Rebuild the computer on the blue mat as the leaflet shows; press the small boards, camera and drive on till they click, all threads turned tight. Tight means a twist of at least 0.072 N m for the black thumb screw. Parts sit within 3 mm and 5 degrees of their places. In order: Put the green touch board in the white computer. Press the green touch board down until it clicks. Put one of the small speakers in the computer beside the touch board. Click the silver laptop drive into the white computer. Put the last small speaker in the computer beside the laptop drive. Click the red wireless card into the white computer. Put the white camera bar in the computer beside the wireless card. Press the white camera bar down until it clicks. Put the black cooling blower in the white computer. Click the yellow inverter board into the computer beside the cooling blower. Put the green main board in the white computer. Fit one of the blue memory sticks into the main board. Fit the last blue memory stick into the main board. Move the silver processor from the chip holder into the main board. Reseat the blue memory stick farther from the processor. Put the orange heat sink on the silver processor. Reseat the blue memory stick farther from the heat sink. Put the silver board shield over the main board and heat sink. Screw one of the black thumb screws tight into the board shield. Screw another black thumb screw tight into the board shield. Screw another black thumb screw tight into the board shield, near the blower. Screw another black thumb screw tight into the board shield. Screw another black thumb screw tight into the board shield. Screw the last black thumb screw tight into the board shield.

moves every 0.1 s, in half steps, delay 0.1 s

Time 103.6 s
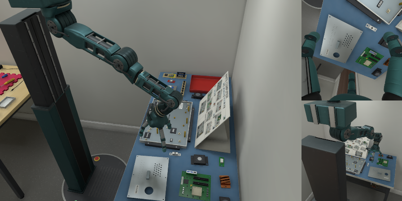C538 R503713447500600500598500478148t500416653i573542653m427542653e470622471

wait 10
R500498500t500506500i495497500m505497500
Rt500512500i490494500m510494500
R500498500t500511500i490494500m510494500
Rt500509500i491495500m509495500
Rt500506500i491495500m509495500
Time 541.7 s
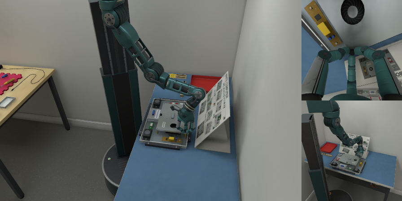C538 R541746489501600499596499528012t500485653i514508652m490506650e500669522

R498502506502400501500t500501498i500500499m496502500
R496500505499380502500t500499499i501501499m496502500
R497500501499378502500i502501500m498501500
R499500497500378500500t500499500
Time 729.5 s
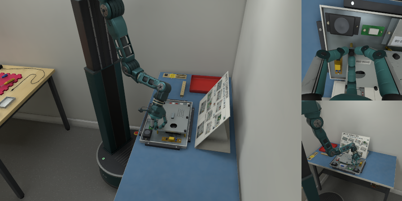C538 R501746499499600501550500587018t500482652i515509652m486508652e464681559

R500500500500388497500
R500500500497408497500t500505500i496498500m503498501
R500500500497442497500
R499500498499472498500t500505500i495497500m504498500
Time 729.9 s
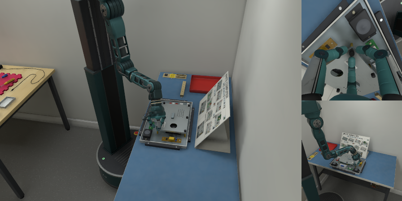C538 R501746498499600501476499597022t500481652i517510653m484509652e455684565

R500500500499490498500t500504500i496497500m504498500
Rt500503499i496498498m505497498
R500500500500500500500t500507497i491495495m509495495
Rt500507496i491495494m509495494
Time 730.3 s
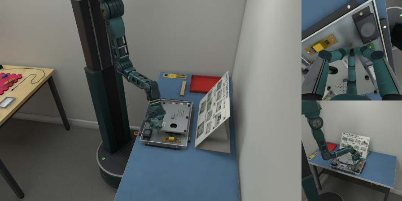C538 R501746498500600500464500593011t500487652i512507653m488507652e454684567

Rt500507497m509495496
R500498500500504500500t500508496i491494495m509495495
R500498500500510500500m510494495
R500500500500532500500
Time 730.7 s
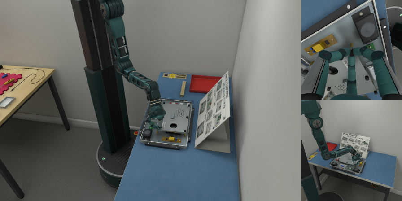C538 R501746498500600500465500594008t500488652i511506651m489506652e454684566

R500500500500566500500
R500500500500594500500
R500500500500612500500t500508496i490494494m510494494
R501500502500620500500t500510495i488493493m512493493
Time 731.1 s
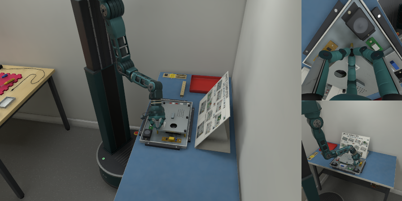C538 R501746498500600500504500600008t500488652i511506651m490506652e457683564

R501500502501622502500t500511494i487492492m514492491
R501500502501622502500t500508496i490494494m510494494
R500498500501622502500t500502499i497498499m503498499
R500498500500600500500t500499500i501500500m499500500
